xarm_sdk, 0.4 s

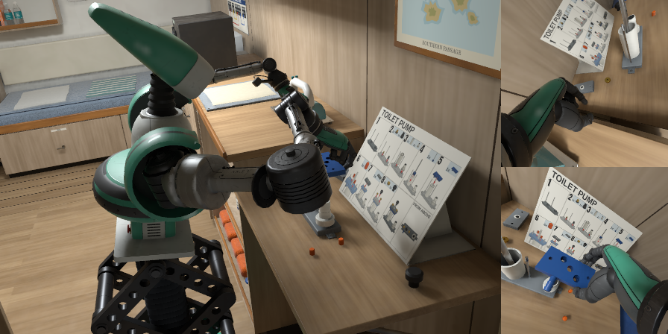R 454 -63 1016, 1 13 -99, 100 -2 1, 50, tips 15 15 124, 24 80 125, 7 80 125, -10 43 55, -22 42 51. L 493 379 974, -1 0 -100, -64 77 0, 11, tips 15 -28 124, 15 -66 126, 6 -44 74, -10 -40 66, -22 -39 60. Base. Camera 65 -1104 1550, 15 89 -42, 97 -21 -10
right.set_servo_cartesian([453.7, -63.2, 1016.3, 179.7, -7.7, 89.1])
right.set_gripper_position(444)
right.move_thumb(15.0, 14.8, 124.3)
right.move_index(24.1, 79.6, 125.3)
right.move_middle(6.5, 80.1, 124.8)
right.move_ring(-9.8, 43.4, 55.4)
right.move_little(-21.8, 41.9, 50.7)
left.set_servo_cartesian([493.1, 378.6, 973.9, 179.9, -0.5, -140.4])
left.set_gripper_position(102)
left.move_thumb(15.4, -28.1, 124.2)
left.move_index(15.3, -65.6, 125.6)
left.move_middle(6.4, -43.6, 74.2)
left.move_ring(-9.9, -40.2, 66.0)
left.move_little(-21.5, -38.9, 59.8)
base.move(0.0, 0.0, 0.0)

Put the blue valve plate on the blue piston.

right.set_servo_cartesian([450.2, 23.4, 1068.1, 180.0, -9.2, 91.4])
right.set_gripper_position(314)
right.move_thumb(17.3, 43.8, 117.4)
right.move_index(22.7, 63.3, 122.5)
right.move_middle(5.5, 65.8, 121.8)
right.move_ring(-10.0, 42.8, 55.6)
right.move_little(-21.3, 41.4, 51.0)
left.set_servo_cartesian([492.9, 378.7, 973.8, 180.0, -0.5, -140.4])
left.set_gripper_position(104)
left.move_thumb(15.3, -28.0, 124.2)
left.move_index(15.7, -65.3, 125.5)
left.move_middle(6.3, -43.7, 74.4)
left.move_ring(-10.0, -40.3, 65.4)
left.move_little(-21.3, -38.8, 59.8)
